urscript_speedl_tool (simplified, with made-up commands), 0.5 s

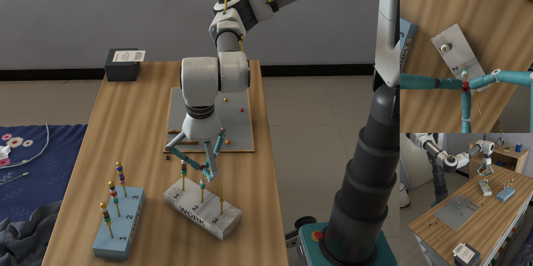R -18 788 733, 1 100 0, 99 -1 -17, 11, tips 0 -13 167, 10 5 167, -9 5 167. Base. Camera 1729, -2 66 75, 100 4 0

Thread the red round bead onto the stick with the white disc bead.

speedl(in_tool([-0.001, 0.000, 0.025, 0.00, 0.00, 0.00]), a=5)
rq_move(255)
set_thumb([0.000, 0.000, 0.000])
set_index([0.000, 0.000, 0.000])
set_middle([0.000, 0.000, 0.000])
set_base([0.000, 0.000, 0.000])
